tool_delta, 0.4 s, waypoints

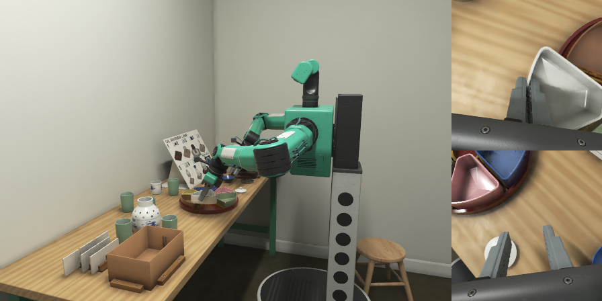R 35 463 1717, -50 80 -34, -57 0 82, 40. L -103 464 1324, -45 89 10, 22 0 98, 4. Base. Camera 559, 0 20 98, 100 1 0

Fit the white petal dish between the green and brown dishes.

R500500500 L489555496513500475496 B500500500
